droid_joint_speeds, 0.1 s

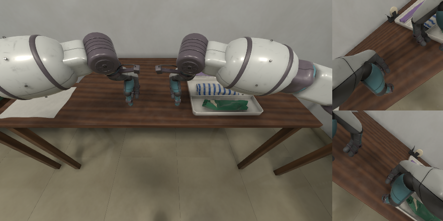R joints 110 40 -79 119 58 -88 70, 664 -45 914, -18 -2 -98, 98 11 -18, 39, tips 21 29 153, 30 88 155, 5 88 154. L joints 113 54 -83 122 63 -80 63, 662 154 916, -18 2 -98, -98 11 18, 39, tips 22 -28 153, 30 -88 155, 6 -88 154. Torso joints 374. Base. Head 0 49. Camera 233 -1 1321, 66 0 -75, 0 -100 0

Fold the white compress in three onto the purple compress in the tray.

[0.00, 0.01, 0.00, 0.00, 0.00, 0.01, -0.01, 0.67, 0.000, 0.000, 0.000, 0.000, 0.000, 0.000, 0.000, 0.000, 0.000, 0.00, -0.01, 0.00, 0.00, 0.00, -0.01, 0.01, 0.67, 0.000, 0.000, 0.000, 0.000, 0.000, 0.000, 0.000, 0.000, 0.000, 0.000, 0.000, 0.046, 0.00, 0.00, 0.00]
